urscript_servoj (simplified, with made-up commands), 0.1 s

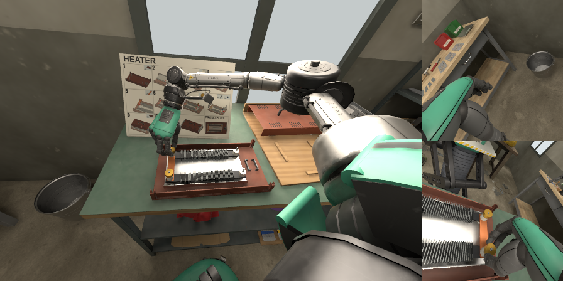R joints 103 47 -104 86 -49 80 86, 476 -165 63, 0 0 -100, -57 82 0, 15, tips 16 33 123, 23 63 124, 6 63 124, -10 41 62, -21 40 56. L joints 88 112 -70 137 68 -76 61, 378 424 166, -1 0 -100, -85 -52 1, 96, tips 15 12 123, 21 -106 124, 4 -106 125, -13 -107 122, -28 -104 102. Torso joints 214. Base. Head -35 37. Camera 141 -50 446, 55 -46 -70, -57 -82 9
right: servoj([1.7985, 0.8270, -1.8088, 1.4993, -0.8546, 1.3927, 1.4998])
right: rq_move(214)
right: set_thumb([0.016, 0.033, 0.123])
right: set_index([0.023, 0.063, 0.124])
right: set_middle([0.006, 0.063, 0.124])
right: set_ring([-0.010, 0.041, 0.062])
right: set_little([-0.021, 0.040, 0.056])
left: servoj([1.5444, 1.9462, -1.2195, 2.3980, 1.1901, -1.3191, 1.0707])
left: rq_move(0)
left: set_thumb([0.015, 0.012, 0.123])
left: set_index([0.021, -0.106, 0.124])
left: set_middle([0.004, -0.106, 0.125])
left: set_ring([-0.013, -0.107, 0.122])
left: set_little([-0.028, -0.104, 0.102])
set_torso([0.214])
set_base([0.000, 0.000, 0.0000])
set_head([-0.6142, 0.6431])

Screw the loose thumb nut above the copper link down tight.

right: servoj([1.7993, 0.8325, -1.8097, 1.5057, -0.8553, 1.3808, 1.5145])
right: rq_move(254)
right: set_thumb([0.017, 0.056, 0.114])
right: set_index([0.022, 0.051, 0.121])
right: set_middle([0.006, 0.051, 0.119])
right: set_ring([-0.010, 0.041, 0.059])
right: set_little([-0.020, 0.040, 0.055])
set_base([0.000, 0.000, 0.0001])
